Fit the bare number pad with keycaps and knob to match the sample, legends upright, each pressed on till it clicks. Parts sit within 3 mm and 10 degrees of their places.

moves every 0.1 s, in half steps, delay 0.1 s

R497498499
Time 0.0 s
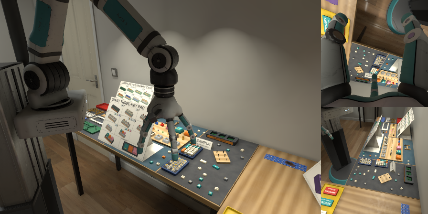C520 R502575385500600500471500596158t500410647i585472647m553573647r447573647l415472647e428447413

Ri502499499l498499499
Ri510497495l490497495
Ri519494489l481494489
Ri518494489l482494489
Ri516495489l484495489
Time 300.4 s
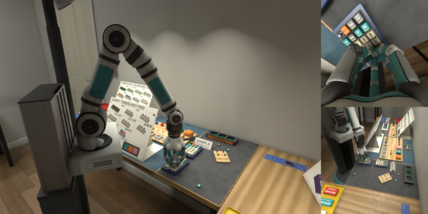C520 R514646456500600500440500420014t500485646i513496646m509513646r491512647l486496646e459499446

R497510499
hold
R499502498
hold
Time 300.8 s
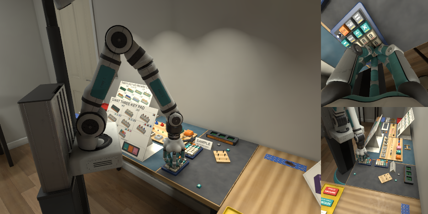C520 R514648456500600500440500420014t500485646i513496646m509513646r491512647l486496646e460499446

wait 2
Rt500501500i499500500r501499500l501500500
Rt500499500i500500501m500499500r500499500l501500500
Ri501500500m500501500r500501500l499500500
Rt500499500m501501500r499501500
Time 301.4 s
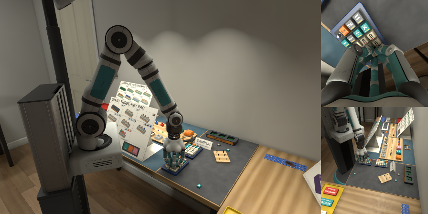C520 R514648456500600500440500420015t500484647i514496647m509513647r491512647l486496647e460499446

Rt500499500i502499499m501502500r499502500l498499500
Rt500498500r498502500l498499500
Rt500494500i506498500m503504500r496505500l493498500
Rt500492500i508497501m503504500r495507500l492497500
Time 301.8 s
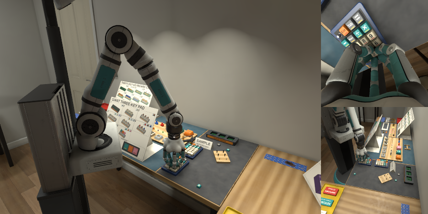C520 R514648456500600500440500420018t500483646i515495646m510514646r490513646l485495646e460499446

Rt500493500i508497501m504505500l491497500
Rt500495500i507498501m503504501r496506501l493497501
R499494498m503504501l496498501
R499486498l500500501
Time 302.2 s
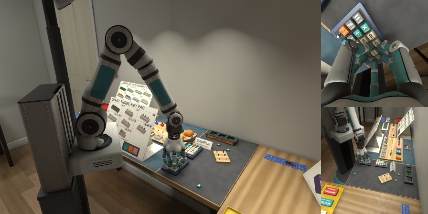C520 R514648456500600500440500420032t500476646i523493646m513519646r485520646l476492646e460499446

R497484499t500501500i500500501m501501500r501500500l502501500
Rt500503500i497501500m499498500r502498500l503501500
R499496498r502497500
hold
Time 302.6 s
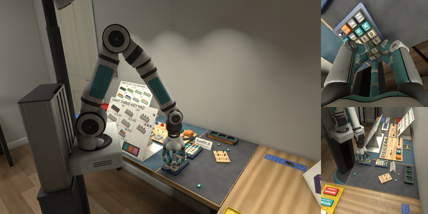C520 R513646456500600500440500420030t500477646i522493647m514519647r486519647l478493647e458498446

hold
Ri499500500
hold
hold
R499500498
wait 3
R499478498
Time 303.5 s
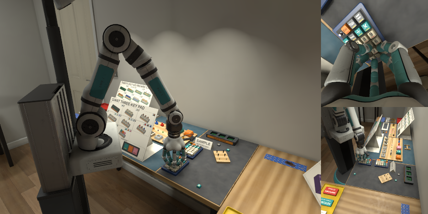C520 R514646456500600500440500420028t500478646i521493647m513518647r487518647l479493647e458499446

R499460498
R497458499
R497466499
R499480498
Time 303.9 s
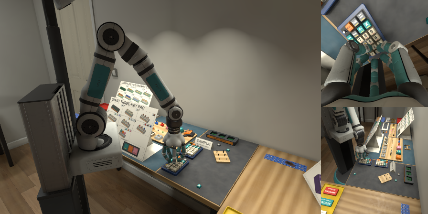C520 R513639456500600500440500420028t500478646i521493647m513518647r487518647l479493647e451496445

hold
R499498498
hold
Ri501500500
Rt500490504i513496504m506508503r494508503l487496504
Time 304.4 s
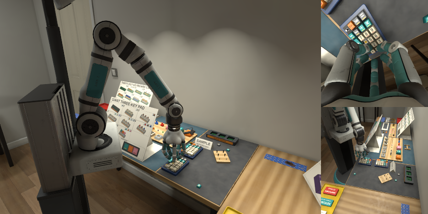C520 R513637456500600500440500420028t500478646i521493647m513518647r487518647l479493647e450496444

Rt500468507i543486506m518526506r481525506l460487506
Rt500446504i575476494m531543504r469543504l428476495
Rt500445497i575476482m533545498r467545498l429477486
Rt500461494i551483480m525534494r475535494l444482478
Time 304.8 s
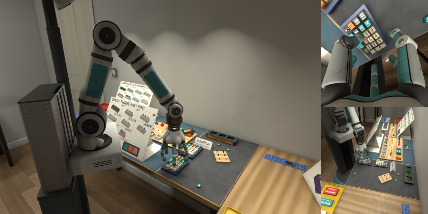C520 R513637456500600500440500420120t500429652i584473648m539554653r461554653l419473649e450496445

Rt500480494i524492485
Ri511496491l485495488
Rt500498499i506498495
Ri506498494l497499497
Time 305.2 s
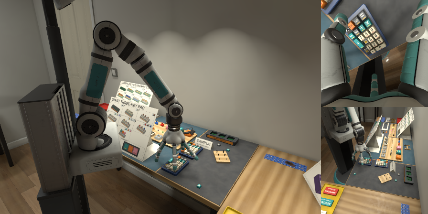C520 R513637456500600500440500420158t500410647i607465634m552572647r447573647l390464632e450496445

Rt500506500i505498495m499499499r501499499
Rt500510500m497496500r503496500
Rt500512500m495494500r505493500
Rt500510500m495492500r506492500
Rt500507500m494492500r506491500
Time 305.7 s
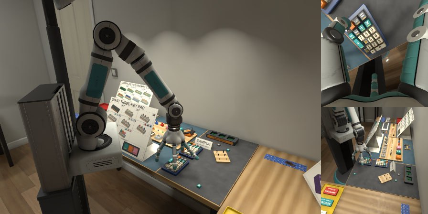C520 R513637456500600500440500420148t500421647i609464633m549567647r451567647l390464631e450496445

Rt500505500m494491500r506492500
Rt500504500m494491500r506492500
Rt500504500m494491500r506492500
Rt500505500m494492500r506492500
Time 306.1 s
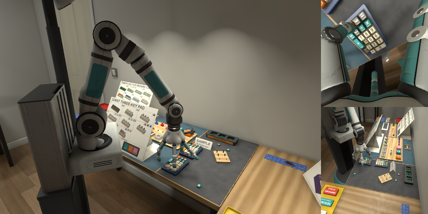C520 R513637456500600500440500420126t500428647i609464633m542557647r458557647l389464631e450496445

Rt500507500m493492500r506491500
Rt500507500m493491500r506491500
Rt500508500m493491500r506491500
Rt500508500m494491500r507491500
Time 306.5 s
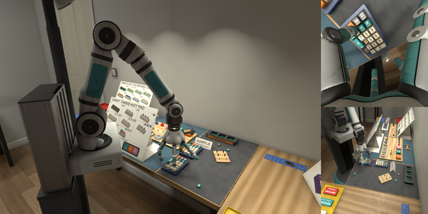C520 R513637456500600500440500420105t500436647i609464633m534547647r465547647l389464631e450496445

Rt500508500m493491500r507491500
Rt500508500m493490500r507490500
Rt500508500m493490500r507490500
Rt500509500m493490500r507490500
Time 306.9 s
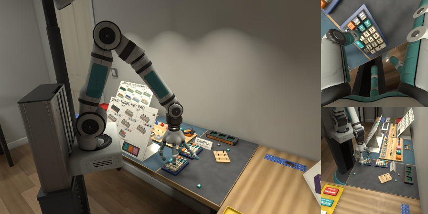C520 R513637456500600500440500420081t500445647i609464633m526537647r473537647l389464631e450496445

Rt500510500m496495500r504495500
Rt500511499m497495499r504495499
Rt500512499
Rt500503499
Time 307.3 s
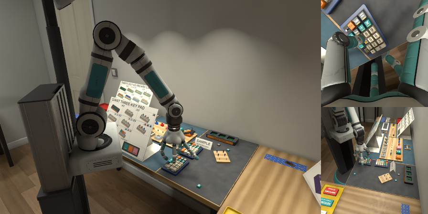C520 R513637456500600500440500420061t500457647i609464633m521529647r479529647l389464631e450496445

Rt500508497i502499498m494492497r506492497l499500499
Rt500500501i504499496m499500500r501499500l498499498
Rt500503501
Rt500501502i504499496
